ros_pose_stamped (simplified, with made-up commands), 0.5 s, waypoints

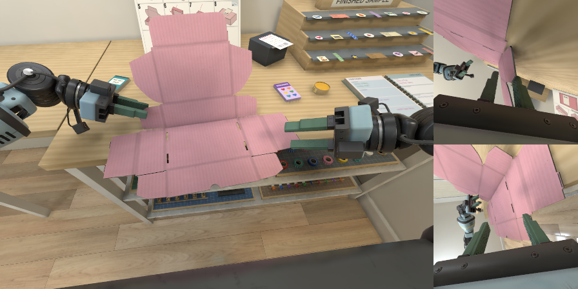R 443 -203 875, 42 79 -45, -1 -49 -87, 63. L 589 150 856, 2 -90 -44, 98 11 -18, 28. Base. Camera 228 -8 1161, 59 -7 -80, -11 -99 0
right_pose: {position: {x: 0.4433, y: -0.2034, z: 0.8752}, orientation: {x: -0.845, y: 0.112, z: -0.181, w: 0.491}}
right_gripper: {position: 0.0625}
left_pose: {position: {x: 0.5890, y: 0.1497, z: 0.8557}, orientation: {x: 0.530, y: 0.662, z: -0.407, w: 0.340}}
left_gripper: {position: 0.0281}
base: {forward: 0.0000, left: 0.0000, turn_left: 0.000}

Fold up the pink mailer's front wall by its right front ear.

right_pose: {position: {x: 0.4433, y: -0.2035, z: 0.8752}, orientation: {x: -0.845, y: 0.112, z: -0.181, w: 0.491}}
left_pose: {position: {x: 0.5945, y: 0.1899, z: 0.8847}, orientation: {x: 0.531, y: 0.661, z: -0.406, w: 0.340}}
base: {forward: -0.0001, left: 0.0000, turn_left: 0.000}
